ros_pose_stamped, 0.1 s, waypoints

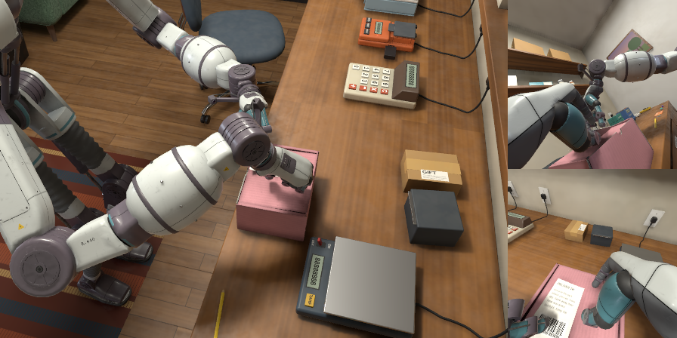R 695 -47 882, -21 36 -91, 98 5 -21, 33, tips 21 21 153, 21 95 154, 9 54 93. L 609 33 891, 45 -73 -51, -31 41 -86, 8, tips 22 -38 154, 24 -78 155, 9 -54 93. Base. Camera 835 -764 1743, -19 63 -75, 96 29 0
right_pose: {position: {x: 0.6953, y: -0.0470, z: 0.8825}, orientation: {x: -0.687, y: -0.694, z: -0.053, w: 0.207}}
right_gripper: {position: 0.0327}
right_thumb: {thumb_x: 0.0211, thumb_y: 0.0214, thumb_z: 0.1532}
right_index: {index_x: 0.0213, index_y: 0.0948, index_z: 0.1544}
right_middle: {middle_x: 0.0088, middle_y: 0.0541, middle_z: 0.0927}
left_pose: {position: {x: 0.6089, y: 0.0329, z: 0.8908}, orientation: {x: -0.256, y: 0.830, z: -0.480, w: 0.124}}
left_gripper: {position: 0.0080}
left_thumb: {thumb_x: 0.0216, thumb_y: -0.0375, thumb_z: 0.1536}
left_index: {index_x: 0.0237, index_y: -0.0778, index_z: 0.1549}
left_middle: {middle_x: 0.0086, middle_y: -0.0541, middle_z: 0.0927}
base: {forward: 0.0000, left: 0.0000, turn_left: 0.000}

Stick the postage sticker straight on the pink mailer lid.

right_pose: {position: {x: 0.6954, y: -0.0469, z: 0.8829}, orientation: {x: -0.687, y: -0.694, z: -0.052, w: 0.207}}
right_gripper: {position: 0.0324}
right_thumb: {thumb_x: 0.0216, thumb_y: 0.0221, thumb_z: 0.1530}
right_index: {index_x: 0.0210, index_y: 0.0950, index_z: 0.1550}
left_pose: {position: {x: 0.6035, y: 0.0398, z: 0.8920}, orientation: {x: -0.256, y: 0.830, z: -0.480, w: 0.123}}
left_gripper: {position: 0.0084}
left_thumb: {thumb_x: 0.0217, thumb_y: -0.0372, thumb_z: 0.1536}
left_index: {index_x: 0.0237, index_y: -0.0782, index_z: 0.1550}
left_middle: {middle_x: 0.0086, middle_y: -0.0540, middle_z: 0.0920}
base: {forward: 0.0001, left: -0.0002, turn_left: 0.000}
